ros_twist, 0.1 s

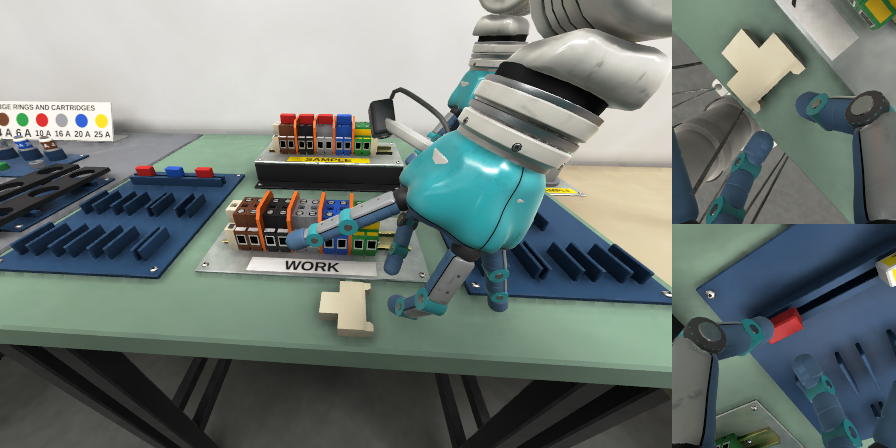R 566 -142 56, 0 0 -100, -95 -31 -1, 22, tips 0 -18 123, 96 0 108, 0 17 123, -90 0 114. L 313 -23 40, -3 34 -94, 100 6 0, 25, tips 0 19 123, 95 0 110, 0 -19 123, -96 0 109. Base. Head 7 36. Camera 164 11 207, 80 10 -59, 13 -99 0

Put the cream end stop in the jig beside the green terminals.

right_twist: {linear: {x: 0.000, y: 0.000, z: 0.000}, angular: {x: 0.00, y: 0.00, z: 0.00}}
right_gripper: {position: 0.022}
right_thumb: {thumb_x: 0.000, thumb_y: 0.000, thumb_z: 0.000}
right_index: {index_x: 0.000, index_y: 0.000, index_z: 0.000}
right_middle: {middle_x: 0.000, middle_y: 0.000, middle_z: 0.000}
right_ring: {ring_x: 0.000, ring_y: 0.000, ring_z: 0.000}
left_twist: {linear: {x: -0.015, y: 0.175, z: -0.006}, angular: {x: -0.94, y: -0.11, z: 0.00}}
left_gripper: {position: 0.031}
left_thumb: {thumb_x: 0.000, thumb_y: 0.049, thumb_z: 0.010}
left_index: {index_x: 0.000, index_y: 0.000, index_z: 0.000}
left_middle: {middle_x: 0.000, middle_y: -0.053, middle_z: 0.001}
left_ring: {ring_x: 0.000, ring_y: 0.000, ring_z: 0.000}
cmd_vel: {linear: {x: 0.000, y: 0.000}, angular: {z: 0.00}}
head: {pan: 0.00, tilt: 0.00}
